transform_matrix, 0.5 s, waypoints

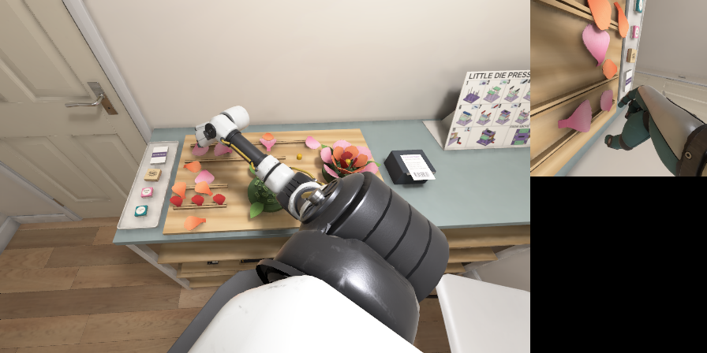R 588 -447 92, 58 -48 -66, 46 86 -22, 42, tips 15 8 125, 15 85 126, 7 44 74, -10 40 66, -21 39 59. Base. Head -53 53. Camera 37 -65 691, 36 -48 -80, -80 -60 0
matrix: -0.672 0.463 0.578 0.588 0.175 0.858 -0.483 -0.447 -0.719 -0.224 -0.658 0.092; gripper: 0.042; thumb: 0.015 0.008 0.125; index: 0.015 0.085 0.126; middle: 0.007 0.044 0.074; ring: -0.010 0.040 0.066; little: -0.021 0.039 0.059
base: 0.000 0.000 0.000
head: -0.926 0.919

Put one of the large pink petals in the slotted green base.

matrix: -0.644 0.531 0.551 0.633 0.414 0.847 -0.333 -0.409 -0.644 0.014 -0.765 0.055; gripper: 0.041; index: 0.015 0.085 0.125; middle: 0.006 0.044 0.074
